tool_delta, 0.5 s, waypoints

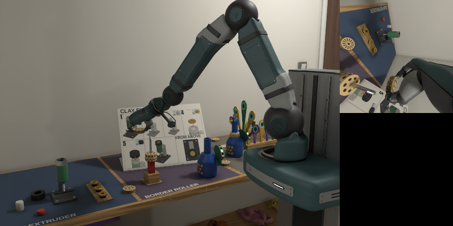R -133 306 1242, -15 68 72, -98 -1 -20, 28, tips 15 16 124, 15 73 126, 6 45 63. Base. Camera 1328, 0 19 98, 100 2 0

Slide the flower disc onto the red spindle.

R516462487502500502485t501514498i501487498m500500500 B500500500
